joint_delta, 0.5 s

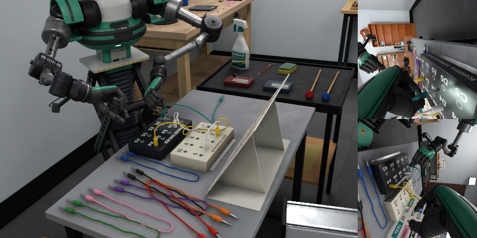R joints 58 36 -25 55 98 -95 -137, 601 -259 1016, 56 43 -71, -61 79 0, 8, tips 15 30 124, 16 63 125, 6 44 74, -10 40 66, -21 39 60. L joints 66 37 -98 118 -2 -48 14, 451 -34 905, 77 7 -63, -11 99 -2, 2, tips 15 -35 124, 16 -58 125, 7 -45 63, -10 -43 56, -22 -41 51. Torso joints 313. Base. Camera 1606 -675 1550, -76 47 -46, 55 83 -7

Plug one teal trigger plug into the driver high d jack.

R500500500500500500500499t500501500i500500500m499500500r500500499l500500500 L484497498486479508507499t502486495i502514495m500500500r500501500l501501500 B500500500
